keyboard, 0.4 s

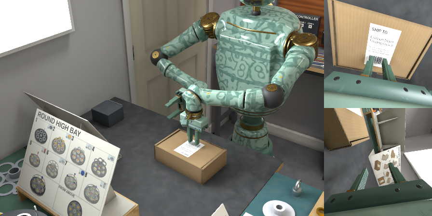R 0 867 1465, -72 17 -67, -11 -98 -13, 60. L 98 904 1283, 0 100 -1, -74 0 67, 24. Base. Camera 1000, -2 50 87, 100 4 0

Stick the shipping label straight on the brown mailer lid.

L> d6 f13 w6
